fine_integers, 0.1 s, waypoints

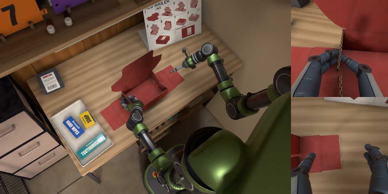R 556 -279 910, 42 -1 -91, 3 -100 2, 124, tips 0 -71 145, 12 70 147, -12 70 147. L 579 117 852, 78 1 -62, 2 -100 1, 0, tips 0 6 144, 12 -7 146, -12 -8 147. Base. Camera 122 432 2094, 30 -31 -90, -59 -80 8
55642,-27947,90997,30531,598,6662,12419,0,-7100,14531,1151,7025,14663,-1152,7032,14671,57940,11680,85203,-28231,-352,-13684,0,0,640,14397,1152,-749,14577,-1151,-840,14668,0,0,0

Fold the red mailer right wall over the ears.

55778,-31175,89705,30626,573,6455,12406,0,-7060,14524,1151,6930,14658,-1151,7111,14634,57544,11379,83905,-27978,-449,-14287,0,0,-802,13647,1151,511,14046,-1151,573,13981,-1,-43,-1
